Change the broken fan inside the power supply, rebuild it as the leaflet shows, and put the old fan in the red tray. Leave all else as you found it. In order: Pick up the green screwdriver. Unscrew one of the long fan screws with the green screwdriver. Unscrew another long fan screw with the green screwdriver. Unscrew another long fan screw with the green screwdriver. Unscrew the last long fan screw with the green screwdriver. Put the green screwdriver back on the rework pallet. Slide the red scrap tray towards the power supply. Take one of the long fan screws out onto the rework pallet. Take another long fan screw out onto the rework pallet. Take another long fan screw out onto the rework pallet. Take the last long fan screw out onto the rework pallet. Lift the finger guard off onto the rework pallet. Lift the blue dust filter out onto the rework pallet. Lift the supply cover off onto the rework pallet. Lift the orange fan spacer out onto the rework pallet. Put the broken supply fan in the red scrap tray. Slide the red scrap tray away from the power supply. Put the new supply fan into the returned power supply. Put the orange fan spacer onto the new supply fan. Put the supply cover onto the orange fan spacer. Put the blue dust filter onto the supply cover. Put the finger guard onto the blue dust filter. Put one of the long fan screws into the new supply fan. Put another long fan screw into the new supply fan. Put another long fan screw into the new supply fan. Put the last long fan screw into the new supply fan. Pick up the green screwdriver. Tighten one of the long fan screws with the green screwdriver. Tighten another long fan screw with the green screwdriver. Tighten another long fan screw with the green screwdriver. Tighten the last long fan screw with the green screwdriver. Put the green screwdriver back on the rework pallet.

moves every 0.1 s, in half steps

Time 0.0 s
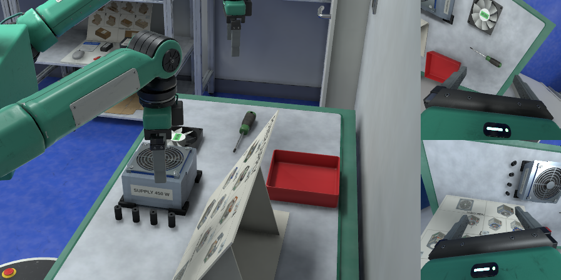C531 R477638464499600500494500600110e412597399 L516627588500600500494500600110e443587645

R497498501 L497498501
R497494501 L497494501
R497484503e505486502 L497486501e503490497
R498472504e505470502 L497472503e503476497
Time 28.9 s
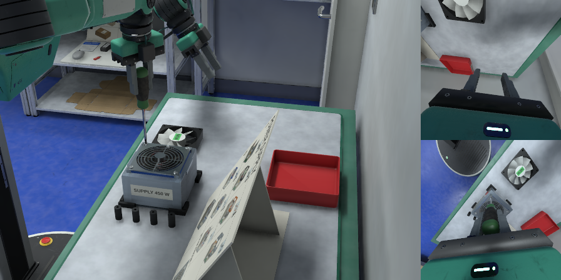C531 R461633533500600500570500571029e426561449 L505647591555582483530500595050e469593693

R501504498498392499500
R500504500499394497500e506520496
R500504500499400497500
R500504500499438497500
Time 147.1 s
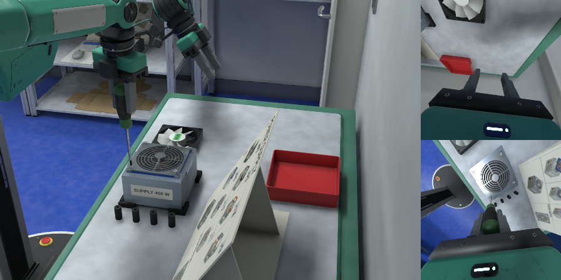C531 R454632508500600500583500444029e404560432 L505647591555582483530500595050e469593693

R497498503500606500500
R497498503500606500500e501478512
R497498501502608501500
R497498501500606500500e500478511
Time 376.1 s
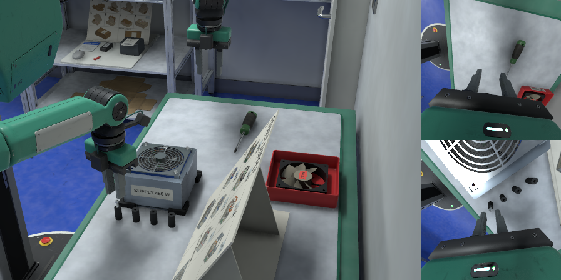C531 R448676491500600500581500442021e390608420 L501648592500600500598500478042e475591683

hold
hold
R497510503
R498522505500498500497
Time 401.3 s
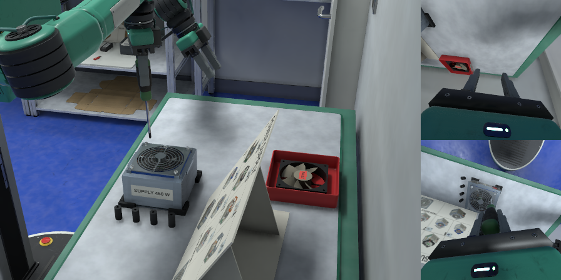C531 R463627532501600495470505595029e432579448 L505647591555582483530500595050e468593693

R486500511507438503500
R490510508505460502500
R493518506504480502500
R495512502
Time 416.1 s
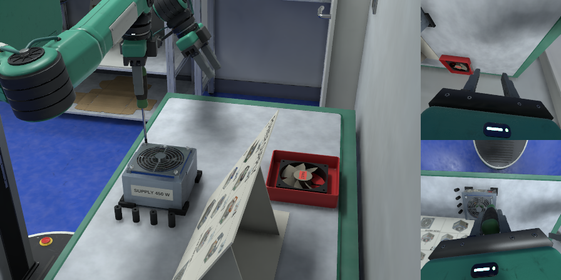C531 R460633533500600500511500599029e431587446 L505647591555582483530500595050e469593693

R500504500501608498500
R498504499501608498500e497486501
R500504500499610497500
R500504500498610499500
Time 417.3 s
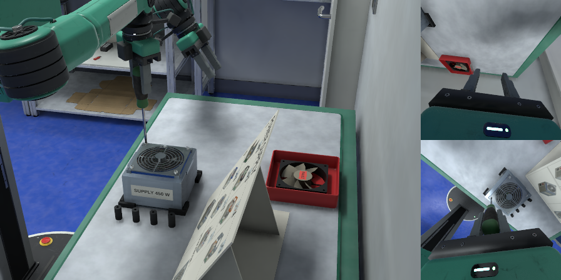C531 R461633534500600501554500416029e430577446 L505647591555582483530500595050e469593693

R499504497500608500500
R499504497500608500500e498482504
R499504497500608500500
R499504497500610500500
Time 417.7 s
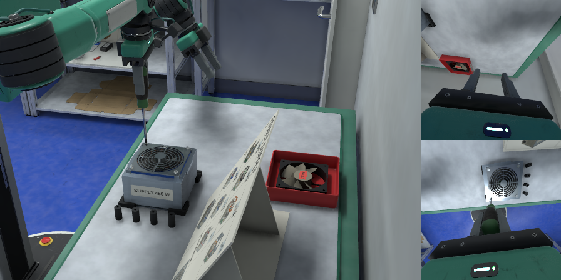C531 R461633533501600500476500403029e429573446 L505647591555582483530500595050e469593693

R497504497500610500500e497482503
R497504497500608500500
R497504497500602500500
R497504497500564500500
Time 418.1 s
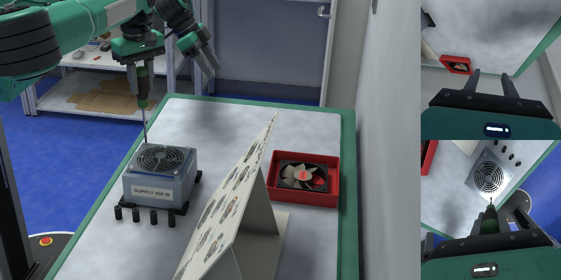C531 R461633533501600500418500442029e428570447 L505647591555582483530500595050e469593693

R499504497500522500500
hold
hold
R498496499
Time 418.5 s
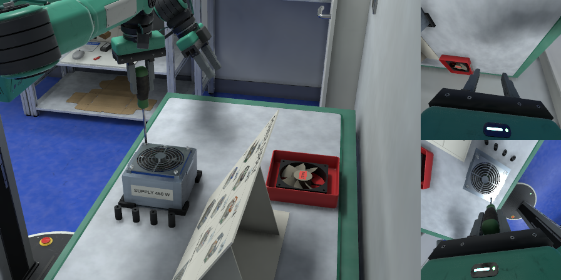C531 R461633533500600500409500458029e428569447 L505647591555582483530500595050e469593693

R498490499498494499500
R498490499498456499500
R497494501500414500500e503510499
R497498501500396500500
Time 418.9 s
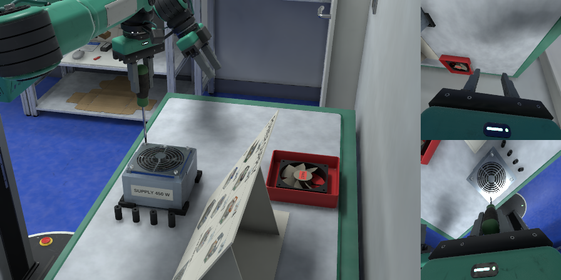C531 R461632533500600500435500424029e428570447 L505647591555582483530500595050e469593693

R499498502500394500500
R499498502498394499500
R497498503498394499500
R495498502500392500500e504516500
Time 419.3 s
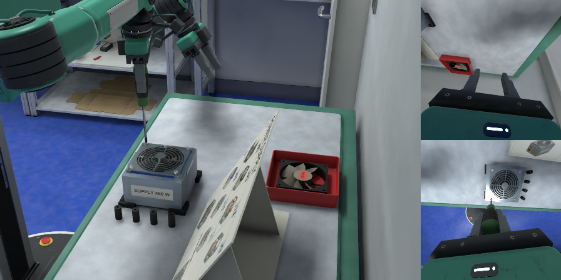C531 R461632533500600499511499401029e430575447 L505647591555582483530500595050e469593693

R495498502500392500500
R496498500500392500500
R497498501500394500500
R496498500498394499500e504518500
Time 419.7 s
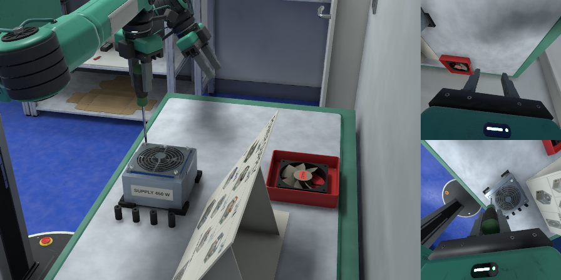C531 R461632534500600500581500441029e430578446 L505647591555582483530500595050e469593693

R496498500498394499500
R494500499500392500500e501514498
R494500499500394500500
R496498498498394499500
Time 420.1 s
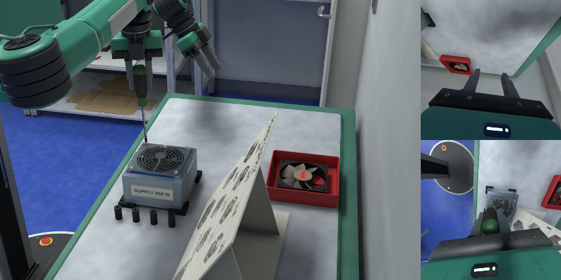C531 R460632534501600500598499518029e431581446 L505647591555582483530500595050e469593693

R496498498498394499500
R496498498497392501500
R496498498498392499500e502510501
R496498498500394500500
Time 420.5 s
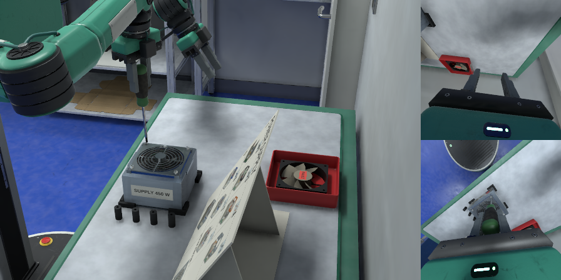C531 R460632533501600500562500579029e431585446 L505647591555582483530500595050e469593693

R495498498499394502500
R497498497497392501500
R499498497498392499500e501510498
R499498497500394500500
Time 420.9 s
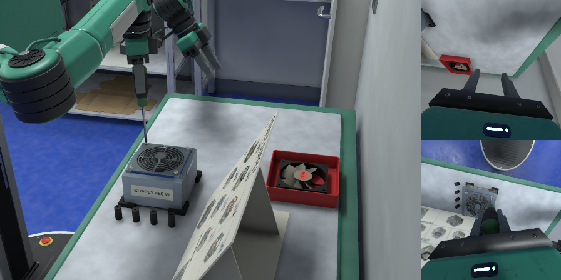C531 R460632533500600500484500599029e431588446 L505647591555582483530500595050e469593693

R499500497498402499500
R498504499498438499500
R497510501500486500500
R497508501500542500500
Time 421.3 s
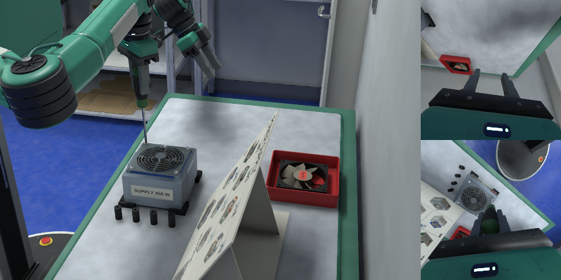C531 R460633533500600500447500585029e432590446 L505647591555582483530500595050e469593693

R497504501501586498500e498490499
R498504499501604498500
R498502499500606500500
R500502500500610500500
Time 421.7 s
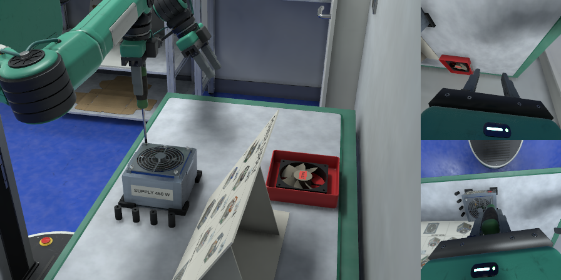C531 R460633533500600500520500598029e431588446 L505647591555582483530500595050e469593693

R498502499501608498500
R498502499501610498500e498488499
R498502499501610498500
R500502500500608500500
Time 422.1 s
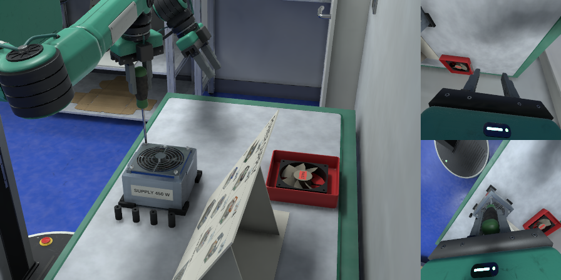C531 R460633534500600501581500559029e431586446 L505647591555582483530500595050e469593693

R500502500500606500500e500484504
R500502500498608499500
R498502499498608499500
R499502497500608500500
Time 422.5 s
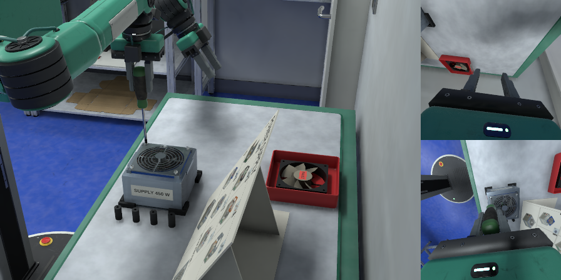C531 R461633534500600500596500472029e431582446 L505647591555582483530500595050e469593693

R499502497500606500500e499488502
R499502497500608500500
R499502497500608500500
R499502497500608500500e498482504
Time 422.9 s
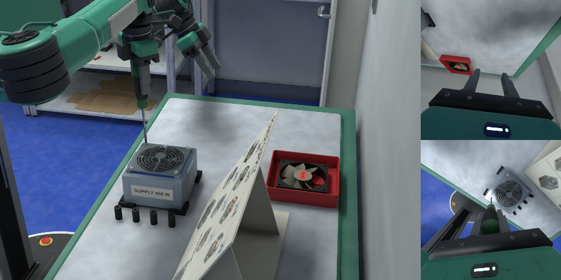C531 R461633534500600501554500416029e430580446 L505647591555582483530500595050e469593693

R499502497500608500500
R499502497500608500500
R497502497500608500500
R497502497500608500500e497480503
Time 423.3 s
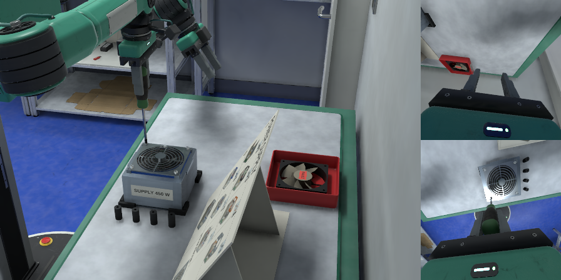C531 R461633533501600500466501406029e430576446 L505647591555582483530500595050e469593693

R499502497500608500500
R498502499500608500500
R496502498500600500500
R497502497500562500500
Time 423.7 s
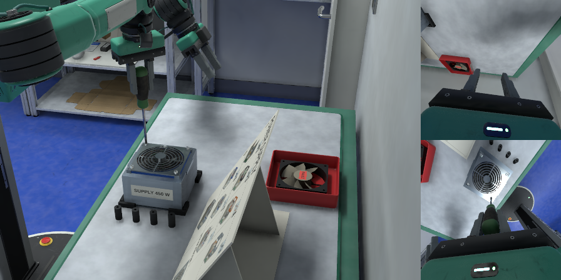C531 R461633533501600500411500455029e429572447 L505647591555582483530500595050e469593693

R499502497500522500500
hold
hold
R498496499
R498490499500492500500
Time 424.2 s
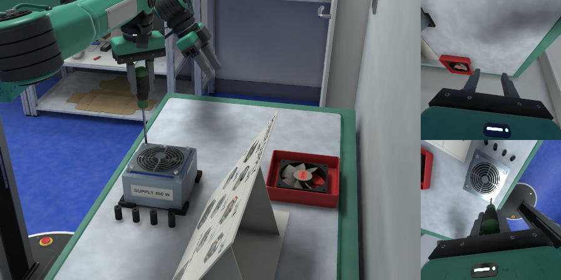C531 R461633533500600500409500459029e429572447 L505647591555582483530500595050e469593693

R498490499500454500500
R497494501498414499500e504510500
R497496501498396499500
R497498501500394500500
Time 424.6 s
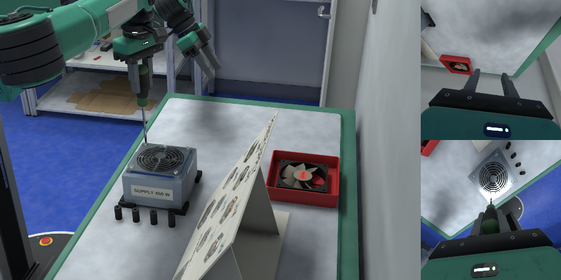C531 R461632533500600499444500417029e429574447 L505647591555582483530500595050e469593693

R497498501500394500500
R497498501500392500500e503512499
R497498503498392499500
R497498503498394499500
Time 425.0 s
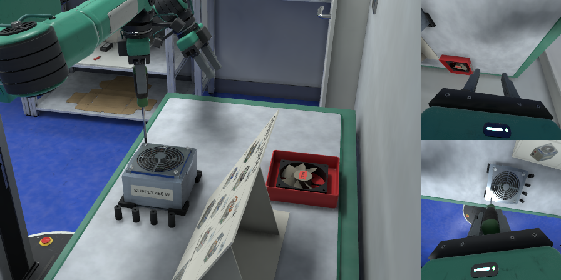C531 R461632533500600500512500401029e430577446 L505647591555582483530500595050e469593693

R496498500500392500500
R496500500500394500500
R496498500500392500500
R496498500498392499500e503512499
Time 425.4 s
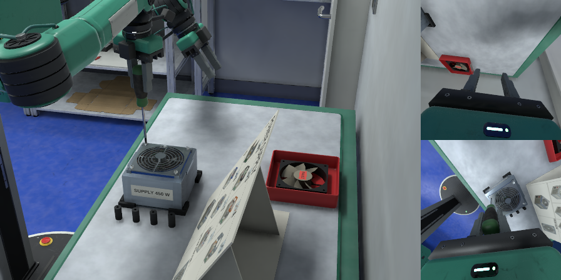C531 R461632534500600500586500450029e431582446 L505647591555582483530500595050e469593693

R496498500498394499500
R496498500500394500500
R496500498500394500500
R497498497498394499500e502512501
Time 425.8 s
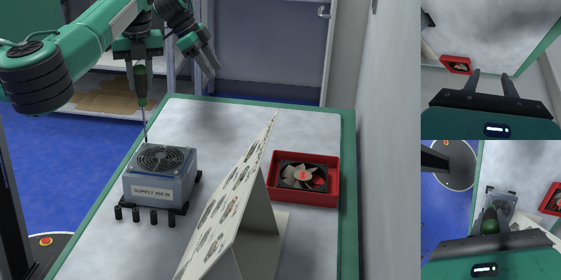C531 R461632534501600500596499528029e431585446 L505647591555582483530500595050e469593693

R495498498497392501500
R495498498497392501500
R496498498500394500500e501514498
R498498499500392500500
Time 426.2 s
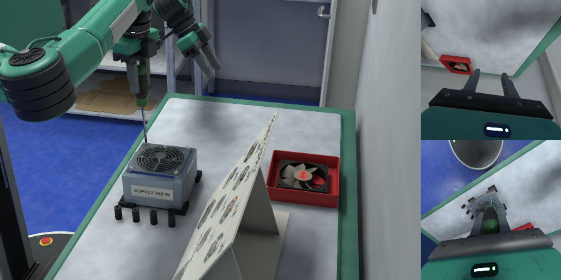C531 R460632533500600500553500585029e431587446 L505647591555582483530500595050e469593693

R497498497498394499500
R499498497498394499500
R499498497498392499500e500508500
R498500499498400499500
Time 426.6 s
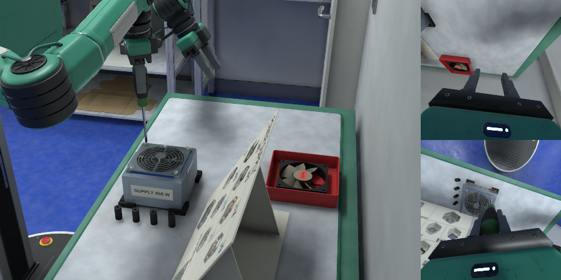C531 R460632533500600500465500594029e432590446 L505647591555582483530500595050e469593693

R498498499500438500500
hold
hold
hold
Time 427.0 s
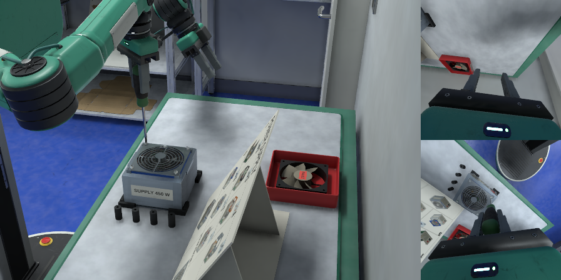C531 R461632533500600500441500581029e432591446 L505647591555582483530500595050e469593693

R497504501
R497510501500506500500
R497508501500544500500
R497504501500586500500
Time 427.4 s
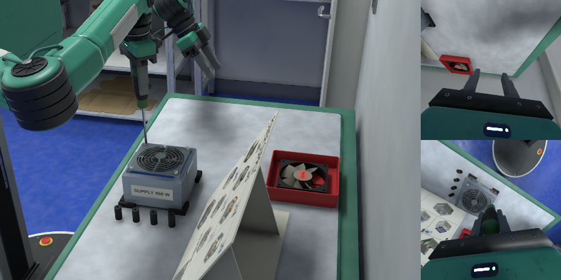C531 R460633533500600500453500588029e432591446 L505647591555582483530500595050e469593693

R498504499500604500500
R498502499501608498500e498488499
R498502499501610498500
R498504499501608498500
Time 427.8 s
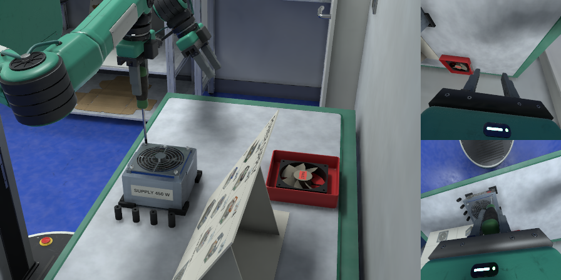C531 R460633533500600500541500591029e432589446 L505647591555582483530500595050e469593693

R498502499500608500500e500492500
R500504500500606500500
R500504500500610500500e499484502
R498502499501608498500
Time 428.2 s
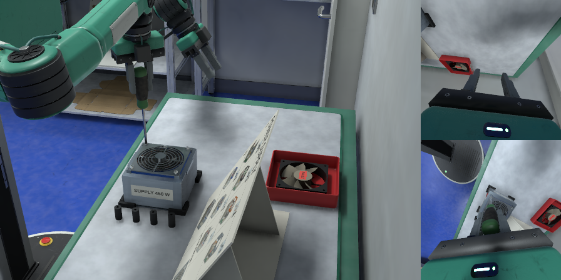C531 R461633534500600500595500532029e431586446 L505647591555582483530500595050e469593693

R498504499501608498500
R498504499500606500500
R500504500500606500500
R500504500500608500500e499484502
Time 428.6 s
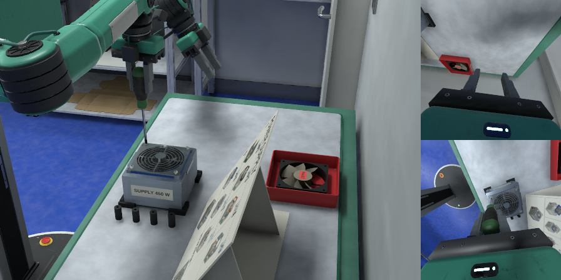C531 R461633534500600500588500453029e431584446 L505647591555582483530500595050e469593693

R499504497500608500500
R499504497500606500500
R499504497500608500500
R499504497500608500500
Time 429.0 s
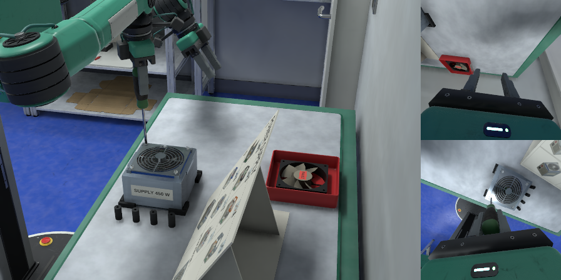C531 R461633534500600500536500407029e431581446 L505647591555582483530500595050e469593693

R499504497500608500500e499486502
R498504499500608500500
R498504499500608500500
R497504497500608500500e497486501
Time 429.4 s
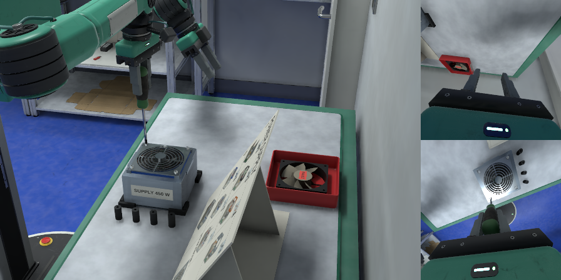C531 R461633534500600500448500415029e430577446 L505647591555582483530500595050e469593693

R497504497502608501500
R497504497502602501500
R498504499500562500500
hold
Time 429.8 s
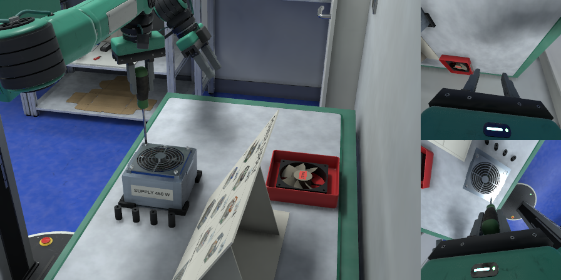C531 R461633533500600500409500458029e429575446 L505647591555582483530500595050e469593693

hold
hold
R496496498
R496490498500492500500
R498490499500454500500e500500500
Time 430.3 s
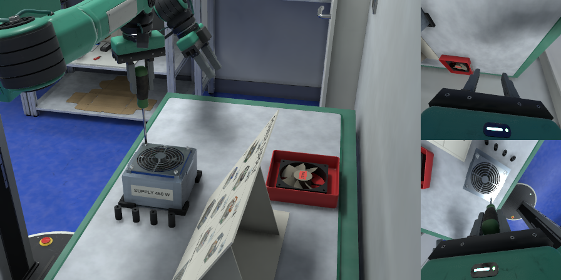C531 R461633533500600500410500456029e429574446 L505647591555582483530500595050e469593693

R497494501500414500500e502508501
R497496501498398499500
R497498501498394499500
R497498501500392500500
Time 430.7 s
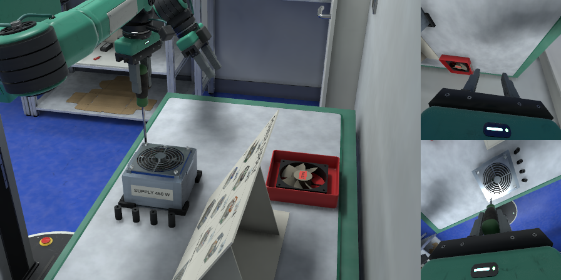C531 R461632533500600499452500412029e430577446 L505647591555582483530500595050e469593693

R497498501500394500500
R497498501500394500500e504516500
R497498501498392499500
R496500500498392499500
